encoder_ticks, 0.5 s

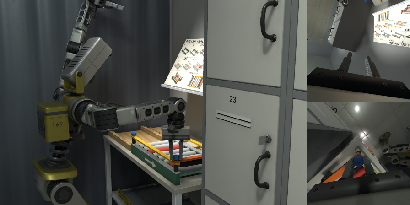R joints 62 107 -56 106 -81 94 125, 281 -523 118, 0 0 -100, -84 55 0, 27. L joints 168 -8 127 20 114 103 162, 312 43 757, 40 -87 -28, 88 45 -13, 41. Torso joints 357. Camera -464 -1599 551, 51 85 -16, 86 -51 -1
2750,3263,1405,3252,1130,3114,3468,27,3960,1960,3488,2274,3340,3218,3891,41,357

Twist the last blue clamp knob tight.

2743,3259,1416,3250,1130,3119,3943,19,3955,1968,3493,2258,3337,3214,3899,41,357
